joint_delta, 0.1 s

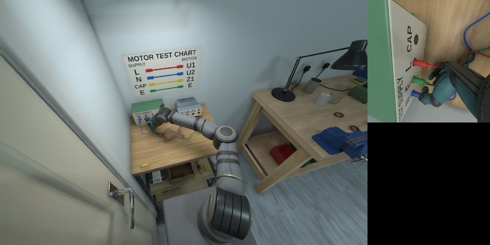R joints 32 93 86 82 86 -44 -3, 640 221 60, 61 77 -21, -8 -20 -98, 11, tips 15 24 91, 14 58 91, 6 37 63. Torso joints 573. Base. Head -14 48. Camera 17 139 694, 65 -17 -74, -25 -97 0

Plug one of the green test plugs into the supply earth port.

R501500500501500500500499t500499500i500497500m499500500 B500500500
